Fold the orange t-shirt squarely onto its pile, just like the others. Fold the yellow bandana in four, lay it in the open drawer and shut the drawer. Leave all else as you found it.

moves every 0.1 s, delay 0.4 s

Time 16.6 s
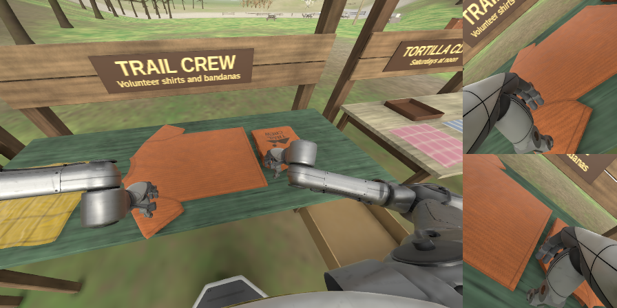C545 R543637358500600500481500598057t513515634i525587635m506588635r489588631e629596292 L427635316500600500519500402057t513486634i525413635m506413635r489412631e354553270 E488545

L499501497
hold
hold
hold
hold
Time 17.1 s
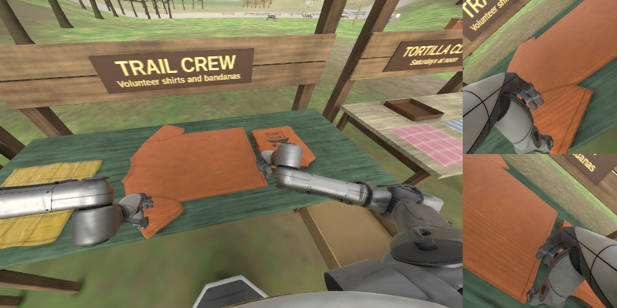C545 R537642360500600500481500598057t513515634i525587635m506588635r489588631e622603296 L423641311500600500519500402057t513486634i525413635m506413635r489412631e351555263 E488545

R501498498
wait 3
R500501499t500503500i500497500m500497500r500497500 L500501499t501496500i500503500m500503500r500503500
R500503499t500505500i500498500m500499500r500496500 L500503499t500494500m500501500
R500506499t501516498i500492499m500496499r500497500 L499505499t501484498i500508499m500504499r500503500
R499508499t500501500i500499500m500498500 L499508498t500499500i500501500m500501500
R499510499 L498510498500501500500m500501500
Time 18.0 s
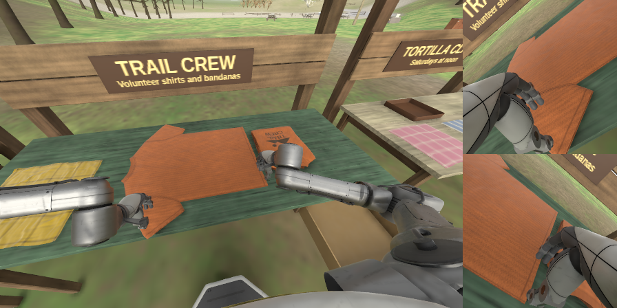C545 R537641360500600500481500598056t513515634i525586635m506587635r489587631e622603296 L423642311500600500519500402056t513485634i525413635m506414635r489413631e351556262 E488545

R498511499 L498511499t499507501
R498512499 L498512499500500500500
R499512499e497505499 L499512499
R500512499e498504499 L499512499
R500512499e498505498 L500512499
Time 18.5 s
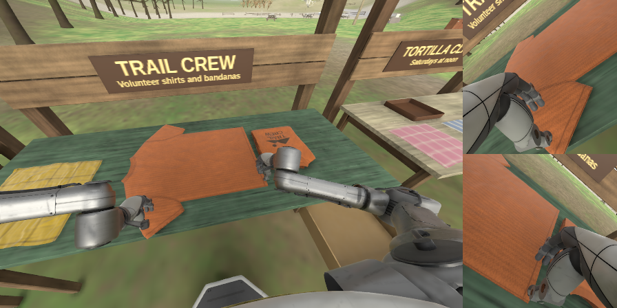C545 R537646360500600500481500598048t513519634i525584635m506584635r489585631e621605295 L422646311500600500519500402048t514480634i525417635m506416635r489415631e351558262 E488545

R500512499e497506497 L500512499
R500512499e497506497 L500512499
R500511499e497505498 L500511499
R500509499e497504498 L500509499
R501507500 L500506499
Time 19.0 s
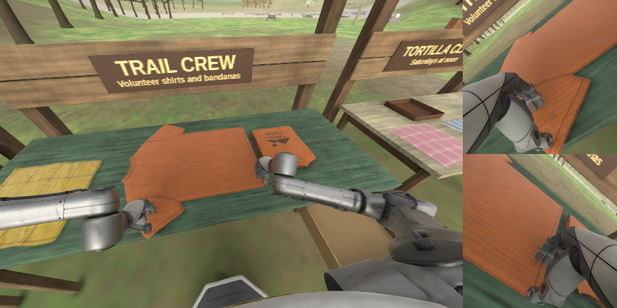C545 R536653360500600500481500598050t513518634i525584635m506584635r489585631e620608293 L421653311500600500519500402050t513482634i525416635m506416635r489416631e351563262 E488545

R501505499 L500504500
L500502499
R500500499
hold
hold
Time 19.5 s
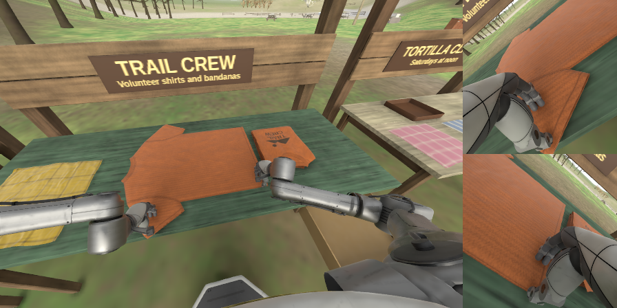C545 R536658360500600500480500598050t513518634i525584635m506584635r489585631e619610292 L421657311500600500519500402050t513482634i525416635m506416635r489416631e352566262 E488545

R500501499 L501501499
R500502499 L501502499
R500502499500501500500 L500502499
Ri501500500
hold
hold
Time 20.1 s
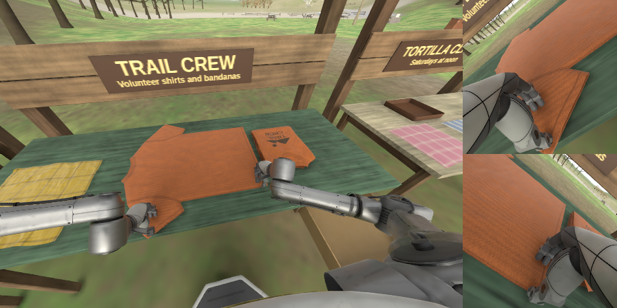C545 R536658360500600500481500598050t513518634i525584635m506584635r489585631e619610292 L421658311500600500519500402050t513482634i524416635m506416635r489416631e352566262 E488545

R500502500t500503500i500497500m500497500r500496500 L500502500t501496500i500503500m500503500r500504500
R500502501t501505500i500495500m500495500r500495500 L500502502t501495500i500505500m500504500r500505500
R500501502r500495500 L500502502t501494500m500504500r500505500
R500501502t501504500i500496500m500496500r500495500 L499502502t501495500i500504500m500504500r500505500
R500502502t501504500i500496500m500496500r500495500 L499502502t501495500i500504500m500504500r500505500
R499501502i500496500m500496500r500495500 L499502502i500504500m500504500r500505500
R499501502t501504500i500496500m500496500r500495500 L499502502t501495500i500504500m500504500r500505500
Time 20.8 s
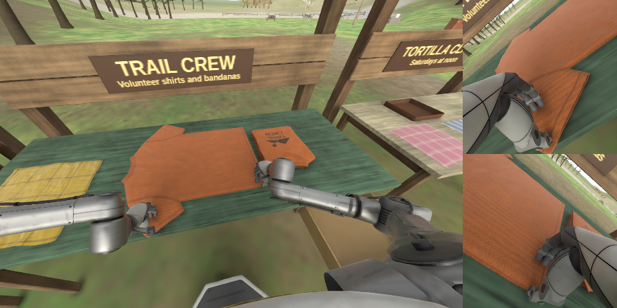C545 R536658361500600501481499598043t514521634i525581635m506581635r489581631e618611292 L421658312500600500519500402045t514480634i524419635m506419635r489420631e352566263 E488545

R499501502t501504500i500496500m500496500r500495500 L499502502t501495500i500504500m500504500r500505500
R500501502i500496500m500496500r500495500 L499502502t501495500i500504500m500504500r500505500
R500501502t501504500i500496500m500496500r500495500 L499502503t501495499i500504500m500504500r500505500
R500501502t501504500i500496500m500496500r500495500 L500502503t501494499i500504500m500504500r500505500
R499501502t501504500i500496500m500496500r500495500 L500502502t501495500i500504500m500504500r500505500
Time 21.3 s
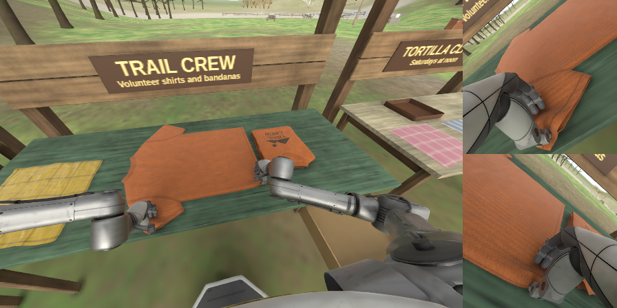C545 R535658363500600500481499598032t515527634i525575635m506575635r489573631e618610293 L421658313500600500519500402035t514475634i525424635m506425635r489427631e352566263 E488545

R499501502t501504500i500496500m500496500r500495500 L499502502i500504500m500504500r500505500
R500501502t501504500i500497500m500496500r500495500 L499502502t500497500i500504500m500504500r500505500
R500501502t501504500i500497500m500496500r500494500 L499502502t501495500i500504500m500504500r500505500
Rt501504500i500497500r500494500 L499502502i500504500m500504500r500505500
R500501500t501504501i500497501m500496501r500494500 Lt501495500i500504500m500504500r500506500
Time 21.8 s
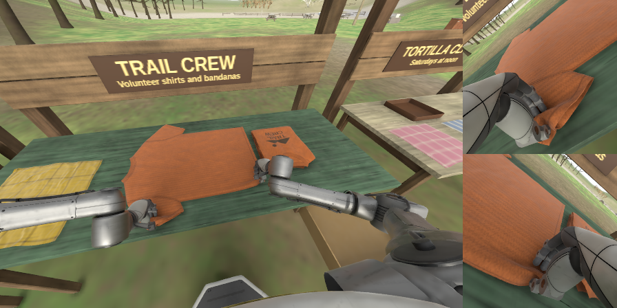C545 R535658364500600500481500598022t515532634i525569635m507570635r489566632e617610294 L421658314500600500519500402023t515469634i524430635m506430635r489435631e352566264 E488545

R500501500t501504500i500497501r500494500 L500502500t501495500i500504500m500504500r500506500
Rt501505500i500496500m500496500r500494500 Lt501495500i500504500m500504500r500506500
Rt501506500i500494500m500494500 Lt501494500i500504500m500504500
Rt501506500i500494500 Lt501494500i500504500m500504500
Rt501507500i500494500m500494500 Lt501494500i500505500m500505500
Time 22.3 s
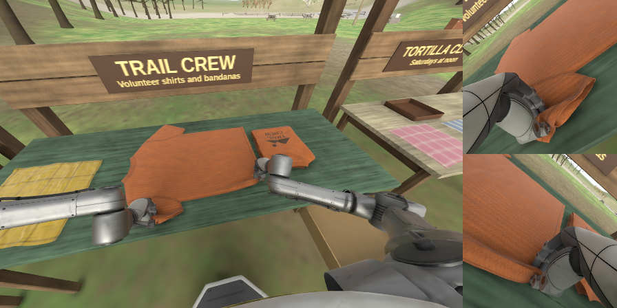C545 R535658365500600500481500598011t516537635i525564635m507565635r489557632e617610294 L420658316500600500519500402013t516465634i525436635m506436635r489443632e352565264 E488545

Rt501507499i500493499m500493499 Lt501493500i500505500m500505500
Rt501506499m500498499 Lt501497499i500506500m500506500
Rt503521493i497488496m499493497 Li500507499m500506499
Rt505536485i495481492m499489495 Lt502487497i499506498m500503498
Rt506546476i494476488m499485493 Lt504472490i497512494m499506496
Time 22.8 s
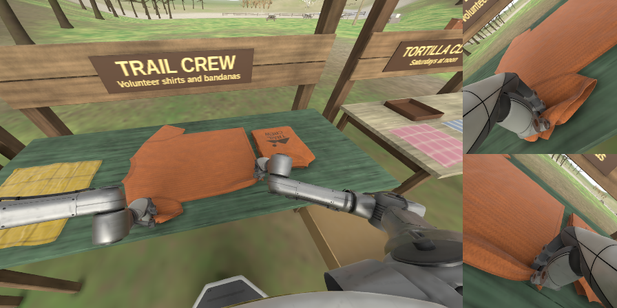C545 R535658366500600500481499598002t517541636i525559637m507560636r489551632e616610295 L420658316500600500519500402002t517460635i525441636m506441636r489448632e352565264 E488545

Rt506545476 Lt506458481i495518491m499510494
Rt506545476i494475487 Lt506454476i494522488m499513493
Rt506544477i494475488 Lt506455476i494523488
Rt506544477 Lt506457477
Rt506544476 Lt506458477
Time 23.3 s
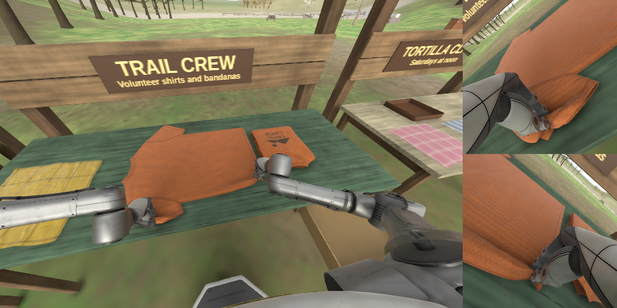C545 R535658366500600500481500598000t517542636i525557636m508559636r489551632e616610295 L420658316500600500519500402000t517459636i526445636m506444636r489448632e352565264 E488545

Rt506544476 Lt506458477
R500502499t506544476 L500500500t506458477
R500500499499500500500t506544476 L500497500t506458477
R500497499498500500500t506544477 L500492500499500500500t506458478
R500495499498500499500t506544477 L500486500t506458478
R500492500498500499500t506544476 L500482501499500500500t506458478
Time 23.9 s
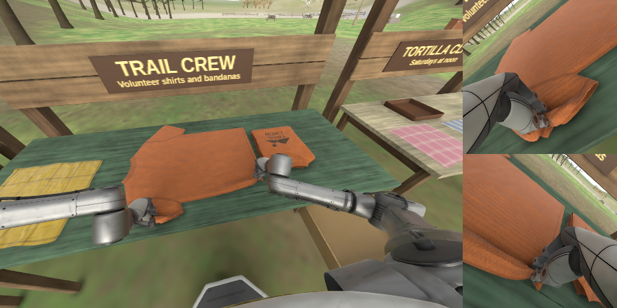C545 R535658366500600500481500598000t517543636i526556636m509559636r489551632e616610295 L420658316500600500519500402000t517456635i525443636m504445635r489448632e352565264 E488545

R500490500498500500500t506544476 L499480502499500500500t506458478
R500490501497500500500t506544476 L500480503498500499500t506458477
R500491501497500499500t506544476 L500480504t506458477
R499491502497500499500t506544476 L499481506498500500500t506458477
R499492502497500499500t506544476 L498481507498500500500t506458477
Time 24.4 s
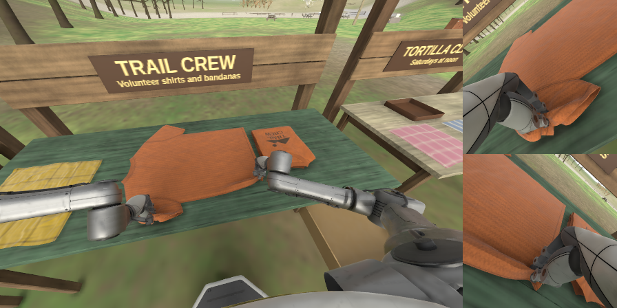C545 R535655365501600497481503598000t517543636i526556636m509559637r489551632e616609296 L420652316500600498519498402000t517456635i526442637m504445635r489448632e352562264 E488545

R500492503497499500500t506544476 L498481508498500500500t506458477
R500492503497500500500t506544476 L498482509498500499500t506458477
R500492503497500499500t506544476 L498482510t506458477
R499493503497500499500t506544476 L498483511499500500500t506458477e502487504
R499493504497500499500t506544476 L498484512498500500500t506458477e503488506
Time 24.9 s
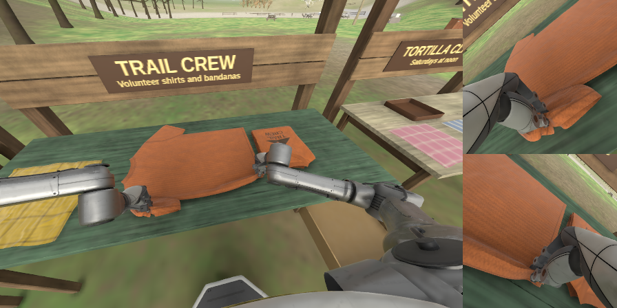C545 R535651366502600491481509598000t517543636i526556636m509559637r489551632e616605301 L419641320501600495519495402000t517456635i526442637m504445635r489448632e351552264 E488545

R500493504t506544476e497493510 L498485512t506458477e503489505
R499493504498500500500t506544476 L498485513498500499500t506458477
R499493504497500500500t506544476 L497485514t506458477
R499494505497500499500t506544476 L497487514499500500500t506458477
R499494505497500499500t506544476 L497488515499500500500t506458477
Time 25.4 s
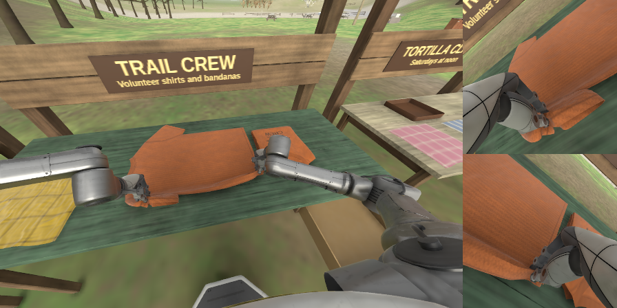C545 R534648368503599486481514597000t517543636i526556636m509559637r489551632e615603304 L419633325501600492519492402000t517456635i526442637m504445635r489448632e352547265 E488545

R499495505497500500500t506544476 L497489516498500500500t506458477
R499495505498500500500t506544476 L497489516t506458477
R499495505498500499500t506544476 L497490516499500499500t506458477
R499496505497500499500t506544476 L496491516499500499500t506458477
R499496505t506544476 L496492515t506458477
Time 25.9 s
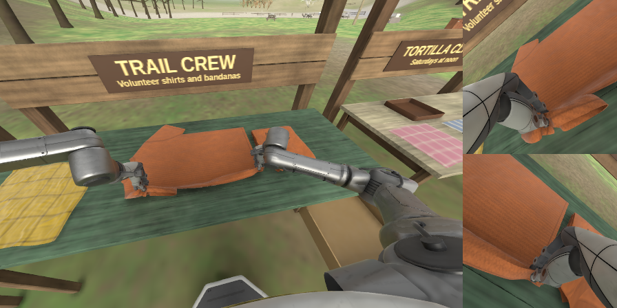C545 R534645371504598481482520596000t517543636i526556636m509559637r489551632e613599309 L417626334502599489518489402000t517456635i526442637m504445635r489448632e353542267 E488545

R499497504498500500500t506544476 L497493514499500500500t506458477
R500497503t506544476 L498495511t506458477
R500498502499500500500t506544476 L499497507t506458477
R500498501t506544476 L500498503t506458477
Rt506544476 Lt506458477
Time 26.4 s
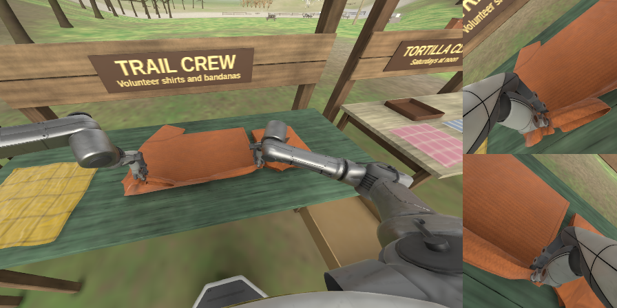C545 R533643374505597476482524595000t517543636i526556636m509559637r489551632e610597312 L415622342503599486518486403000t517456635i526442637m504445635r489448632e355541270 E488545

Rt506544476 Lt506458477
Rt506544476 Lt506458477
Rt506544476 Lt506458477
Rt506544476 Lt506458477
Rt506544476 Lt506458477
Rt506544476 Lt506458477
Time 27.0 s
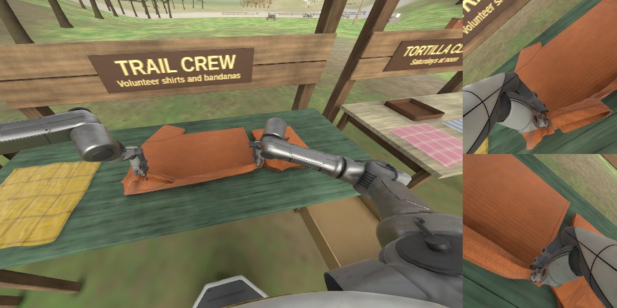C545 R533642375505597476482525595000t517543636i526556636m509559637r489551632e610597313 L415621344503599486518486403000t517456635i526442637m504445635r489448632e355541271 E488545

Rt506544476 L500499501t506458477
R500499500499500499500t506544476 L499498503499500500500t506458477
R500498502t506544476 L499497507t506458477
R499498504498500500500t506544476 L498496511499500500500t506458477
R500498505498500500500t506544476 L497496515t506458477
R499497505497500500500t506544476 L497496517499500500500t506458477
R499497506497500499500t506544476 L497497518498500500500t506458477
R499498506t506544476 L496498518t506458477
R499499506498500499500t506544476 L496500518499500499500t506458477
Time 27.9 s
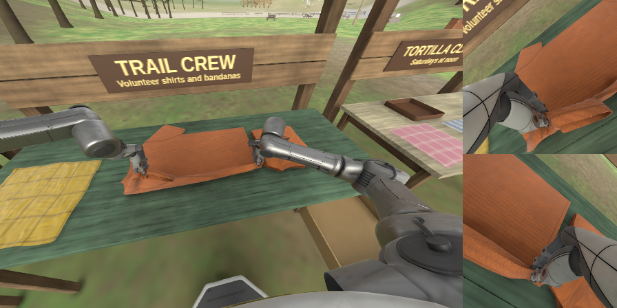C545 R533642376505596474482527595000t517543636i526556636m509559637r489551632e609596314 L414620348503599485518484403000t517456635i526442637m504445635r489448632e356541273 E488545

R499499506497500500500t506544476 L496500518t506458477
R498498506497500500500t506544476 L496501519499499500500t506458477
R499499506498500499500t506544476 L496501519499500500500t506458477
R499499506498500499500t506544476 L497502518499500500500t506458477
R499500505497500499500t506544476 L496503518499500500500t506458477
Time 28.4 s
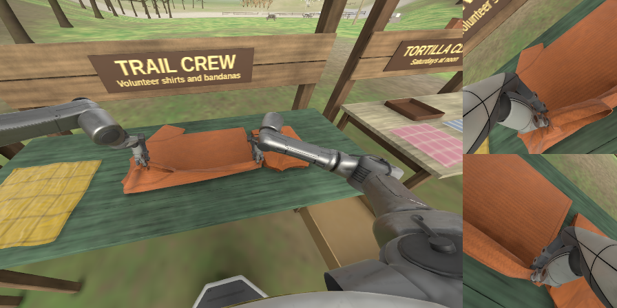C545 R532641379506595469482532593000t517543636i526556636m509559637r489551632e605595318 L412620358504598482518481403000t517456635i526442637m504445635r489448632e360543279 E488545

R499500505497500500500t506544476 L496504518499500500500t506458477
R499501505498500500500t506544476 L496505517499500500500t506458477
R499501506498500499500t506544476 L497506517499500500500t506458477
R499501505497500499500t506544476 L497507517499500499500t506458477
R499502505497500499500t506544476 L497508517499500499500t506458477
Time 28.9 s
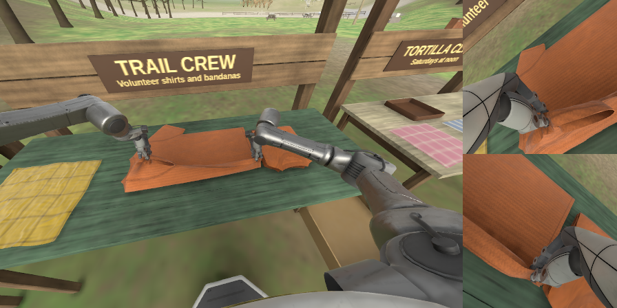C545 R532642382507593464483537591000t517543636i526556636m509559637r489551632e601593321 L410621368504598479518478404000t517456635i526442637m504445635r489448632e364546285 E488545

R499502505498500500500t506544476 L496509516499500500500t506458477
R499502505498500500500t506544476 L497510515499500500500t506458477
R500502505497500499500t506544477 L497511514499500500500t506458477
R499503504497500499500t506544477 L497512514499499500500t506458477
R499503504497500499500t506544476 L497513513499499500500t506458477
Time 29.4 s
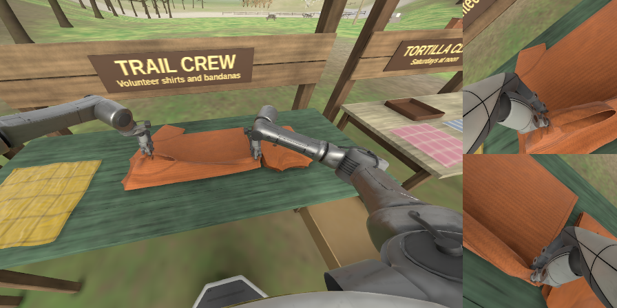C545 R531643385508591459483542589000t517543636i526556636m509559637r489551632e598593323 L408625378505597476518475405000t517456635i526442637m504445635r489448632e370550291 E488545

R499503504497500500500t506544476 L498514512499500500500t506458477
R499504504497500500500t506544477 L498514511499500500500t506458477
R500504503498500499500t506544477 L498514510499500500500t506458477
R500504503498500499500t506544477 L498515510499500500500t506458477
R499504502497500499500t506544477 L498517509499500500500t506458477
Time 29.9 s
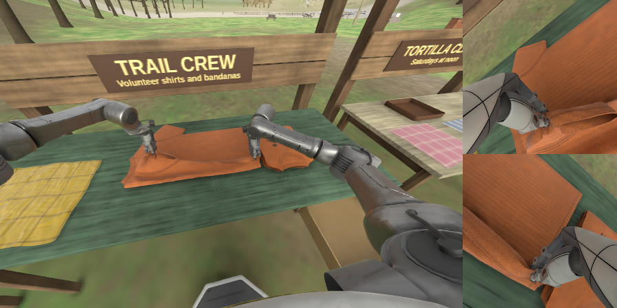C545 R531644388509589455484546587000t517543636i526556636m509559637r489551632e594592325 L407631385506596473518472406000t517456635i526442637m504445635r489448632e375555296 E488545

R499505502497500499500t506544477 L498517507499500500500t506458477
R500505501497500499500t506544477 L499517505499500500500t506458477
R500506501497500500500t506544477 L500517504499500500500t506458477
R500505501497500500500t506544477 L500517502499500500500t506458477
R500504500497500499500t506544477 L500516501499500500500t506458477
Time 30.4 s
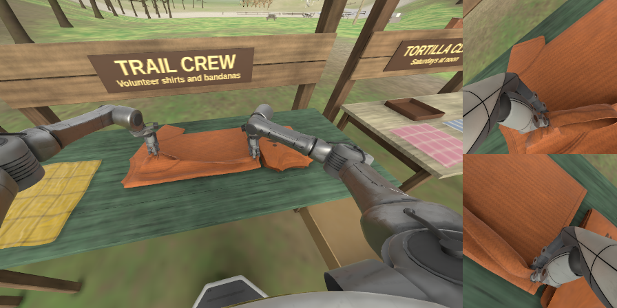C545 R530647390510586449484552584000t517543636i526556636m509559637r489551632e589592328 L405641391506595470518469407000t517456635i526442637m504445635r489448632e383563302 E488545

R500503499t506544477 L500512501499500500500t506458477
R500502500499500500500t506544477 L500508500t506458477
Rt506544477 L501504498t506458477
R500499499t506544477 Lt506458477
Rt506544477 L500499498t506458477
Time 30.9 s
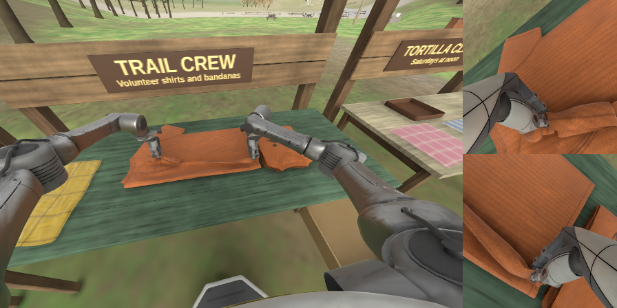C545 R530650390511583445485556581000t517543636i526556636m509559637r489551632e586592329 L405649393506594467518467407000t517456635i526442637m504445635r489448632e388569304 E488545

Rt506544477 Lt506458477
Rt506544477 Lt506458477
Rt506544477 Lt506458477
Rt506544477 Lt506458477
Rt506544477 Lt506458477
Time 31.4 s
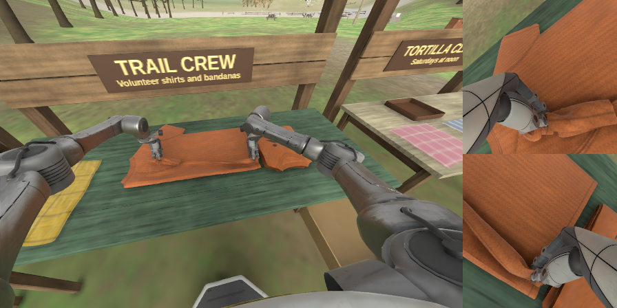C545 R530651391511582444485557581000t517543636i526556636m509559637r489551632e585592329 L405652394506594467518466408000t517456635i526442637m504445635r489448632e390570305 E488545

Rt506544477 L500498497t506458477
Rt506544477 Lt506458477
Rt506544477 L500499498499500500500t506458477
Rt506544477 Lt506458477
Rt506544477 L501499499500500500500t506458477
Rt506544477 Lt506458477
Rt506544477 L501496496t506458477
R501499498t506544477 L501493493t506458477
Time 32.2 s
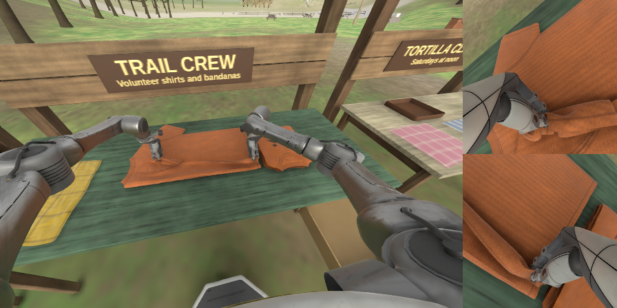C545 R530651391511582444485557581000t517543636i526556636m509559637r489551632e586592329 L405652393506594466518465408000t517456635i526442637m504445635r489448632e390570305 E488545

Rt506544477 L502491491t506458477
R500499497t506544477 L502493490t506458477
Rt506544477 L502496490t506458477
R501499498t506544477 L502500490t506458477
R501499498t506544477 L502503491t506458477
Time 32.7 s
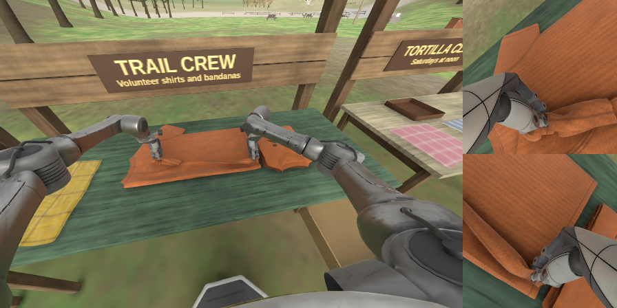C545 R530651390511582444485557581000t517543636i526556636m509559637r489551632e586592329 L406650391506594466518466408000t517456635i526442637m504445635r489448632e387569303 E488545

Rt506544477 L502505491t506458477
R500499498t506544477 L502505492t506458477
Rt506544477 Lt506458477
R501499498t506544477 Lt506458477
Rt506544477 Lt506458477
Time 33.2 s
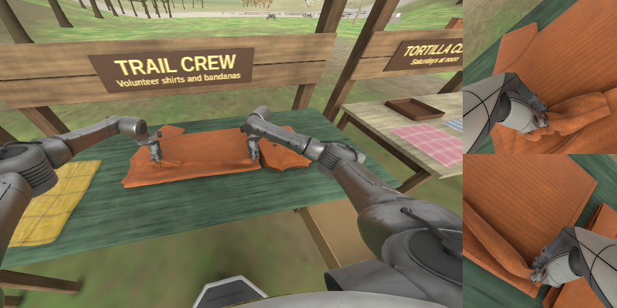C545 R530651390511582444485557581000t517543636i526556636m509559637r489551632e586593329 L406651387506594466518466408000t517456635i526442637m504445635r489448632e383568301 E488545

Rt506544477 Lt506458477
Rt506544477 Lt506459478i494525488m501512494
R500498500t504532485i496485493m497492495r500507501 L500499500t503470485i496516492m501504496r499494501
R500498501t499503496i499507500m498508498r499519502 L500499501t499498496i499496498m502488499r500486501
R499498501t497481499i499522500m499522500r500527500 L500498501t496522499i500482500m502481500r500476500
R499498501t496474499i498523499m498519499r500522500 L500498501t496527500i499479499m502477501r500476499
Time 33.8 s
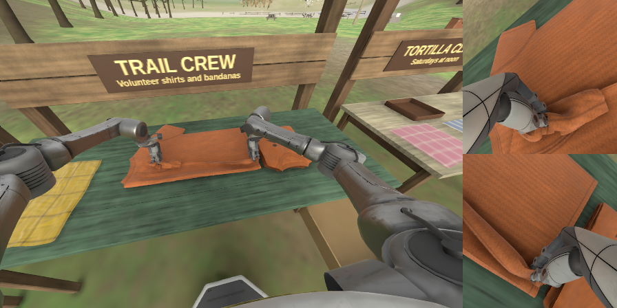C545 R530651390511582444485557581000t517543636i526556636m509559637r489551632e586593328 L407652386506594466518466408000t517456635i526442637m504445635r489448632e383568300 E488545

R499498501t496476500i499518499m499514500r500511498 L500498502t496525500i500481499m501483500r500485499
R500498502t498490499i499507499m499504499r500505499 L500498502t499509500i500492499m500492500r500493499
R500499502t500499500i500501500m500501500r500502499 L500498502t500501500i500499500m500499500
R500499501 L500498501r500499500
R499498501 L500498501
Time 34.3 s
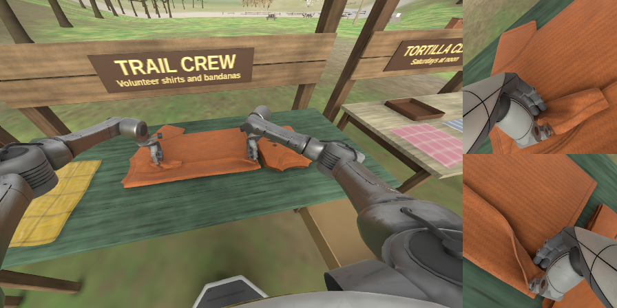C545 R530651391511582444485557581042t514522634i525580636m506580635r489580632e585592329 L406651388506594466518466408042t514479634i525420635m507420635r489420632e384568301 E488545

R499498501 L499498502
R499498501 L499498502
R500499501 L499498502
R500498501 L500498501
R500498501 L500498501
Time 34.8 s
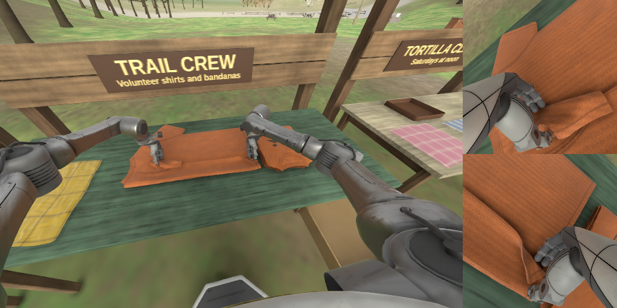C545 R530650392511582444485557581044t514520634i525581636m506581635r489582631e584592330 L406651389506594466518466408044t514480634i525419635m507419635r489418631e385568302 E488545

hold
hold
L501499499
hold
hold
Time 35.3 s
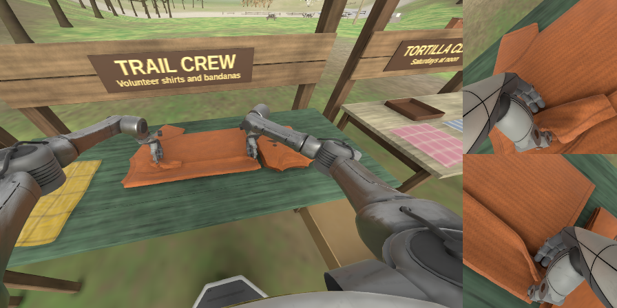C545 R529650393511582444485557581044t514520634i525581636m506581635r489582631e583591330 L406651391506594466518466408044t514480634i525419635m507419635r489418631e387569303 E488545

R500499501501500500500 L500498500501500500500
R499498503502500500500 L500497502503500500500
R498496506505500501500 L499495505505500501500
R498495509507500502500 L498493507507500502500
R498493511509500502500 L498491509509500502500
R498492512511500502500 L498489508511500502500
R498491511510500502500 L499488506510500502500
R498490510508500502500 L499487505507500501500
